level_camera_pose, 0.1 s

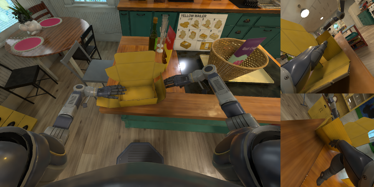R 229 579 425, -26 93 26, -96 -22 -16, 96, tips 15 -25 116, 21 116 118, 5 116 120, -12 118 115, -28 112 97. L -171 624 364, 61 79 5, -79 61 -7, 23, tips 56 -104 74, 22 -133 108, 4 -151 106, -18 -145 97, -34 -126 82. Base. Head 0 57. Camera 626, 0 84 54, 100 0 0
R557645356474593526404478484096t500500500i500500500m500500500r500500500l500500500 L457656341561579505421561493023t500500500i500500500m500500500r500500500l500500500 B500500500 E500500

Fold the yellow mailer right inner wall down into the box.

R553642356471592526405475482096t500503502i500487507m499488506r500487507l500490507 L458659340559581502419559492020t499499500i504507505l492503503 E500499
